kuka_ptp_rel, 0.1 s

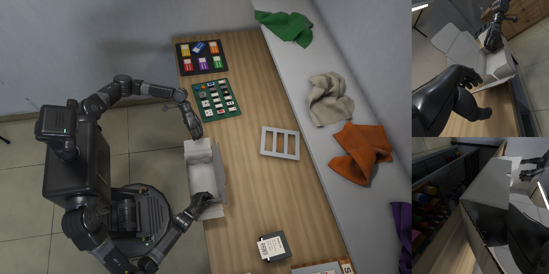R joints 23 40 -54 96 41 -17 -66, 492 -118 832, 83 2 -56, -2 100 0, 0, tips 13 41 124, 21 53 125, 3 52 125, -13 52 121, -28 50 109. L joints 34 54 -39 92 103 -59 -63, 458 234 931, 12 -22 -97, -27 93 -25, 59, tips 14 -10 124, 21 -84 125, 4 -84 126, -13 -84 122, -27 -87 110. Torso joints 376. Base. Camera 363 -472 2234, 11 46 -88, 98 -17 3

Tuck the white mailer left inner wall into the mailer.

L: PTP_REL {A1 1.17, A2 -2.81, A3 0.68, A4 -7.58, A5 2.35, A6 -4.80, A7 -9.33}
L: GRIP(59.8)
